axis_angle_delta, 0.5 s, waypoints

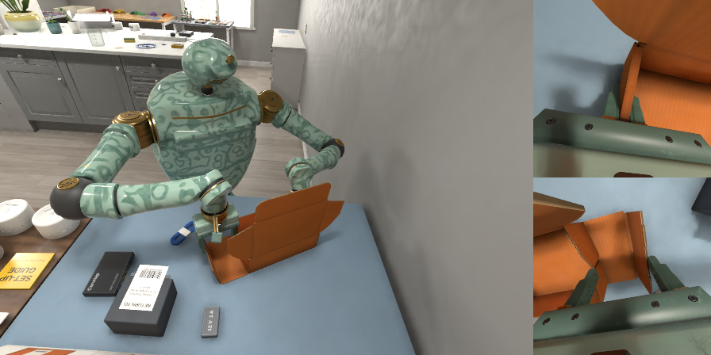R 483 -117 85, 0 1 -100, -7 -100 -1, 81. L 528 175 24, 48 -2 -87, -6 -100 -1, 9. Base. Camera 922 -243 690, -66 41 -63, 49 87 5

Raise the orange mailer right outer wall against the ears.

right position: 0.6 6.1 -2.8; rotation: 0.98 0.00 0.22 1.7; gripper: 8.0
left position: 0.3 -0.1 -1.0; rotation: -0.18 -0.98 -0.10 0.5; gripper: 0.7
base: 0.0 0.0 0.0
